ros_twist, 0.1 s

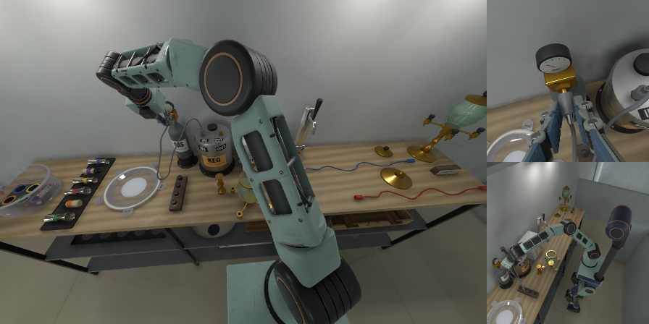R 606 391 307, 54 -1 -84, -1 -100 1, 19. Base. Head -5 47. Camera -3 128 686, 68 -6 -73, -9 -100 0

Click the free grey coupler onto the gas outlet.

twist: {linear: {x: 0.029, y: 0.005, z: 0.001}, angular: {x: -0.02, y: -0.07, z: -0.01}}
gripper: {position: 0.000}
cmd_vel: {linear: {x: 0.000, y: 0.000}, angular: {z: 0.00}}
head: {pan: 0.00, tilt: 0.00}
